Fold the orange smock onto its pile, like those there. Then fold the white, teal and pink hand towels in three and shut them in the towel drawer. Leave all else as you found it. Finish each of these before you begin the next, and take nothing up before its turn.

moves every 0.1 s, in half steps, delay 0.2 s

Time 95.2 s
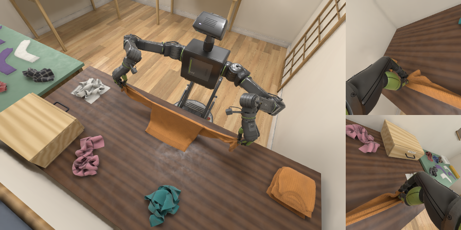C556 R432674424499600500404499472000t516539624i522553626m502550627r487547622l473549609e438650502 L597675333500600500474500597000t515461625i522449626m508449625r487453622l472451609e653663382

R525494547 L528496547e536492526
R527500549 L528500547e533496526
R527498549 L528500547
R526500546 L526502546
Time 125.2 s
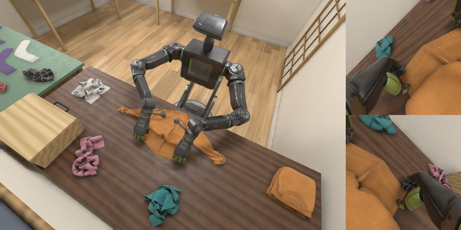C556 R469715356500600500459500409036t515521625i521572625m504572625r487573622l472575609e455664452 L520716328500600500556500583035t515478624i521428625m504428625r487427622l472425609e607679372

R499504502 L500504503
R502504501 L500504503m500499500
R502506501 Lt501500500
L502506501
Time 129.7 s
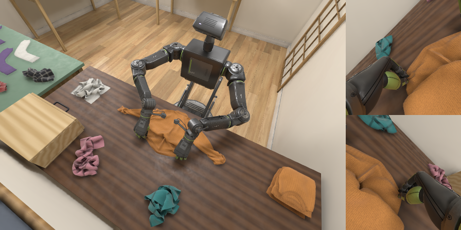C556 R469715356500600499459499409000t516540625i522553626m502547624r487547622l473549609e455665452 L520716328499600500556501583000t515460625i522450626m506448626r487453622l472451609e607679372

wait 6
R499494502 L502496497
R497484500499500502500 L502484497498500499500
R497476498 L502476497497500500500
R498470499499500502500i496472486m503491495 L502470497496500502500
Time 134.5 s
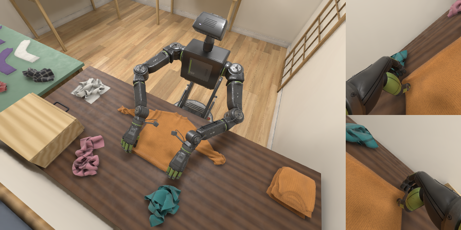C556 R453712334485594468462465415034t515522624i521571625m504571625r488568622l473571609e460669447 L510713303481594471553535578034t515478625i520429625m504430625r487431622l472430610e599681373

Ri500499500 Lt500499500
hold
hold
R499482502t500497500i500503500m500503500r500503500l500503500 L499480502t500503500i500497500m500497500r500497500l500497500
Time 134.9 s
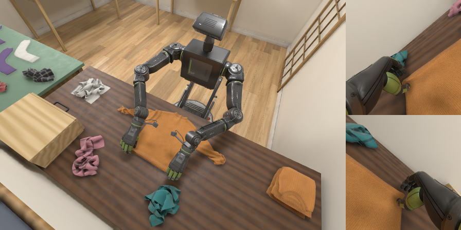C556 R453712334486594469462466414031t515524624i521569626m504570625r487570622l472572609e461669446 L510713302481594472553534578031t515476624i521431625m504430625r488431622l473429609e599681373

R498466503 L499464502
R494456508 L506456502
R490460517500502500500 L518460503498498499500
R480466535504510498500 L538466502502490497500l500499500
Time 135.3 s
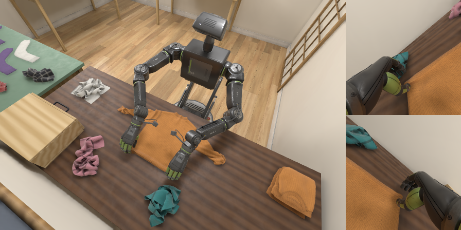C556 R452707334486594469462466414035t515522624i521572626m504572625r487573622l472575609e460666447 L509709302481594472553534578035t515478624i521428625m504428625r488428622l473426610e599678373

R470472552506518495500 L556470504507482497500
R461474568506522495500 L571470504510478497500
R456476575508524496500 L578472504510476497500e546482494
R454476578509524494500 L581474504508476496500
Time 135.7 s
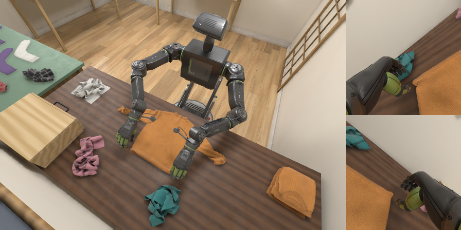C556 R448701340485595472455468417036t515521624i521572626m504573625r487573622l472575609e456663451 L517703303484595473547532582036t515479624i521428625m504427625r487428622l473425610e604676372

R455478576507524493500 L581476504508478496500
R454476575507524493500 L581474504510478497500
R454478575509522494500 L583476505511478495500
R457478577509522494500 L581478507509476494500
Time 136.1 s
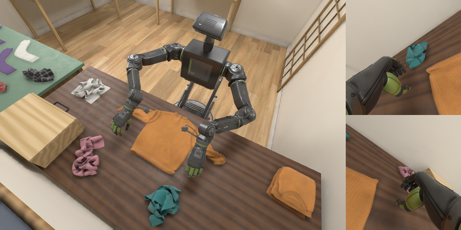C556 R438697357485597479439474425036t515521624i521572626m504573625r487573622l472575609e448660462 L534697303491597476533525591036t515479624i521428625m504427625r487428622l473425610e614673371

R457482580509524494500 L585480509508476496500
R462488584507526493500 L586486514511474498500
R467494587506528492500 L587492523513472499500e552490510
R469498588507528490500 L588498528513472499500
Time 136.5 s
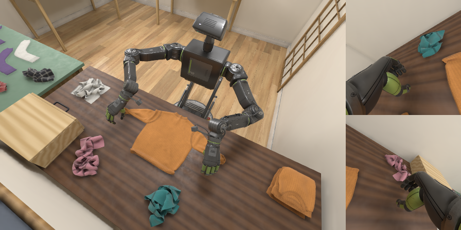C556 R427693376487598489424483437036t515521624i521572626m504573625r487573622l472575609e442656476 L555692305497598483514518597036t515479624i521428625m504427625r487428622l473425610e627671372

R470498589507528490500 L591500531513472499500
R472500591507528490500 L591502531513472499500
R474500592505528489500 L589500530512472501500
R471500592505530489500 L591500531512472501500
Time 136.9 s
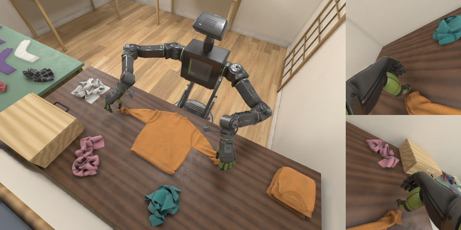C556 R421693393492599494413490451036t515521624i521572626m504573625r487573622l472575609e439656485 L572692310500600490496510599036t515479624i521428625m504427625r487428622l473425610e636670374

R474500585507528490500 L585502529513474499500
R484500553505516493500 L552500517508482499500
R494498518 L517500507503494500500
hold
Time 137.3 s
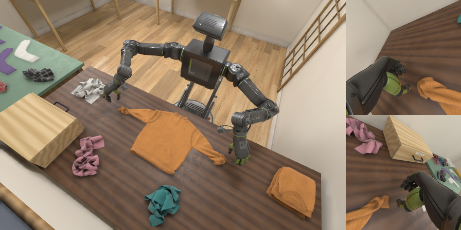C556 R416693412499600499404499471036t515521624i521572626m504573625r487573622l472575609e437657497 L591693317500600499475501597036t515479624i521428625m504427625r487428622l473425610e648670379

L500498500
R502498501500498500500t500505500i500495500m500495500r500495500l500495500 L499498502500502500500t500497500i500503500m500503500r500502500l500503500
R507506500500488500500t501511498i500494499m500497499 L495506507500512500500t501492499m500502500
R512516501500476500500t500505500i500496500m500496500 L491514509500524500500t500497500m500503500
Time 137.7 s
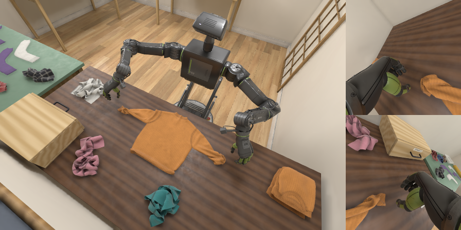C556 R415693414500600500404500473036t515521624i521572626m504573625r487573622l472575609e437657498 L593693318500600500473500596036t515479624i521428625m504427625r487428622l473425610e649670380

R514520500500470500500t501511497i500494498m500497499 L489520509500532500500t501491498i499503499m500502499
R514518500500468500500t500497501i500501500m500501500 L489520512500532500500t500502500i500499500m501500500e521502512
R513518499500468500500t501508498i500495499m500498499 L489520512499530502500i500500501m500501500e522500514
R513518499500470500500t499495502i500503501m500500501 L490518510499530502500t499505501m500500501
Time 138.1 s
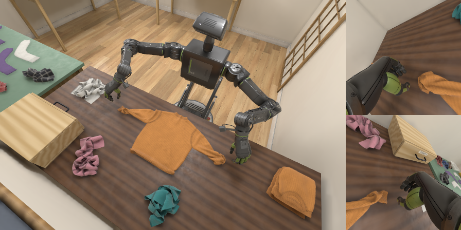C556 R417696414500600500409500459023t515529624i521566625m504568625r487568622l472570609e437658501 L591696319501600500488500599028t515473624i521431625m504430625r488430622l473428610e651671381

R516520499500468500500 L487520511500532500500
R516520499498468499500 L487520511500532500500
R513518499498470499500t500497500 L487520511499530502500
R513518499500470500500 L490520510499530502500
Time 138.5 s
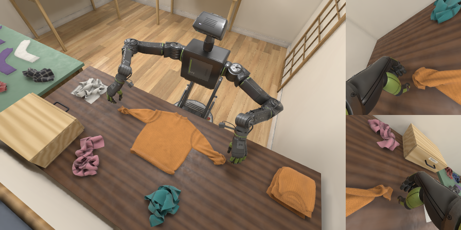C556 R420701414499600501423500436024t515528624i521567625m504568626r487568622l472570609e437661507 L588702321501600500514500599030t515476624i521431626m504431626r488430622l473428610e656672384

R512518501500470500500 L490520510500530500500
R512520501500470500500 L491520509500530500500
R507520500500478500500 L494518505500522500500
R504518501498488499500 L497518505500512500500
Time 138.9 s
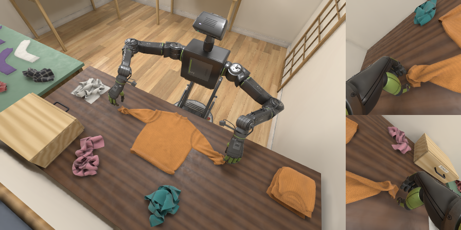C556 R423706413499600500440500420026t515526624i521567625m504568626r487568622l472570609e437662510 L586706323500600500536500593030t515476624i521431626m504431626r488430622l473428610e659673386

R504518501498492499500 L497520505500508500500
R504520501500494500500 L499520504499508502500
R503520500500494500500 L500520503499508502500
R502518501500492500500 L499520502500506500500
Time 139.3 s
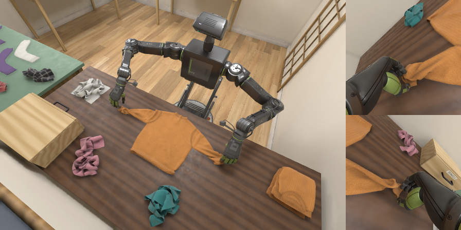C556 R423711413500600500448500415026t515526624i521567625m504568626r487568622l472570609e437664511 L584711324500600500546500589030t515476624i521431626m504431626r488430622l473428610e660674387

R502510501 L499510502
hold
hold
hold
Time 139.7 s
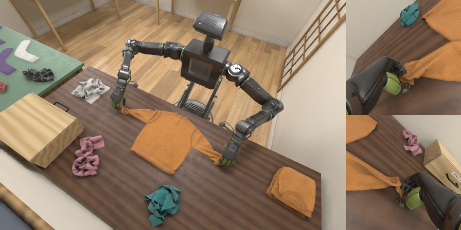C556 R424714413500600500451500413026t515526624i521567625m504568626r487568622l472570609e437665511 L584714324500600500549500587030t515476624i521431626m504431626r488430622l473428610e660675387

R500498503 L502500501
R500502503 L502502501
R502504501 L500504503
R502504501 L500504503
R502504501 L502504501
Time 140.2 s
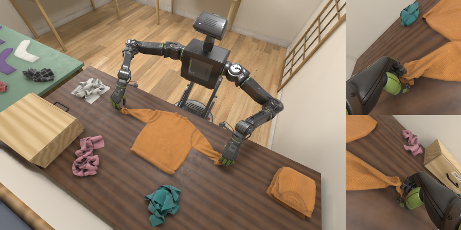C556 R424715413500600500451500413026t515526624i521567625m504568626r487568622l472570609e437665511 L584715324500600500549500587030t515476624i521431626m504431626r488430622l473428610e660675388

R500504503 L502504501
R500504503 Li500500499
R502506501 L500504503
hold
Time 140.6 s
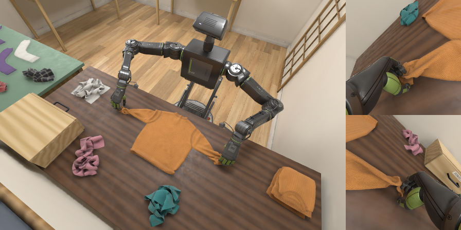C556 R424715413499600500451500413026t515526624i521567625m504567626r487568622l472570609e437665511 L584716324500600499549500587030t515476624i521431626m504431625r488430622l473428610e660675388

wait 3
Rt500504500i500496500m500495500r500494500l500495500 L500504500t500495500i500503501m500505500r500506500l500505500
hold
Rt500504500m500495500r500494500l500494500 Li500504500m500505500r500506500
Rt500504500i500496500m500495500r500494500l501494500 Lt500496500i500506500m500505500r500506500l500505500
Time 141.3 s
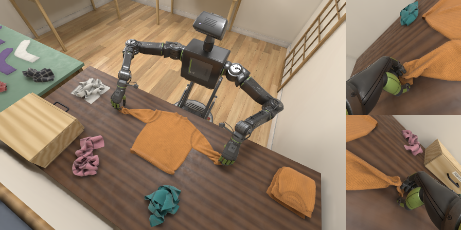C556 R424715413499600499451499413025t515527624i521567625m504566625r487567622l472569609e437665511 L584716324500600499548501587029t515475624i521431625m504432625r488431622l473429610e660676388

Ri500496500m500495500r500494500l500494500 Lt500496500i500506500m500505500r500506500l500505500
R500506503t500503500m500495500r500494500l500494500 L500506503m500505500r500506499l500506500
Rt500504500i500496500m500495500r500494500l500494500 Lt500496500i500506500m500505500r500506499l500506500
Rt500504500i500496500m500495500r500494500l500494500 Lt500496500i500506500m500505500r500506500l500506500
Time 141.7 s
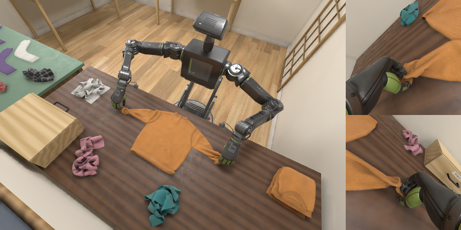C556 R424715413499600499451499413013t515532624i521561625m504559625r487558622l472561609e437665511 L584716324500600499549501587016t515469624i521437626m504439625r487440622l473436610e660676388

Rt500504500m500495500r500494500l500494500 Lt500496500i500506500m500505500l500506500
Rt500504500i500496500m500495500r500494499l500494500 Lt500496500i500506499m500504500r500505500l500506500
Rt500504500i501496500m500495500r500495499l501495500 Lt500495500i500506499m500504500r500506500l500506500
Rt500505500m500495500 L500504503t500495500i500506500m500504501r500506500l500506500
